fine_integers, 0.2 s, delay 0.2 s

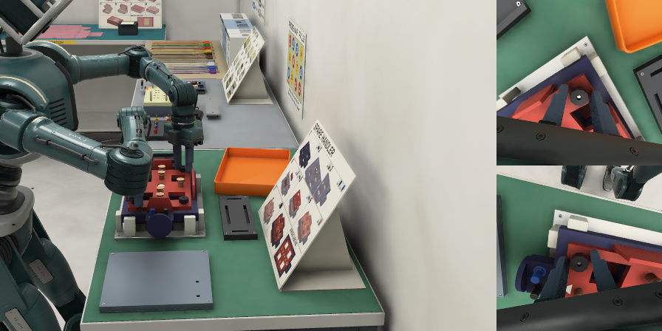R 307 -73 72, 0 0 -100, -43 90 0, 32. L 428 155 73, 0 -1 -100, 70 -71 0, 32. Base. Camera 427 -1732 763, 9 94 -34, 100 -9 2
30745,-7278,7156,-6852,30607,61,3233,42841,15503,7284,29021,11916,-95,3233,0,0,0

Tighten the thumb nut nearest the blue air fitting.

30787,-7271,7180,-18821,25064,-28,3233,42833,15495,7317,21612,22842,-135,3233,-9,-10,-1
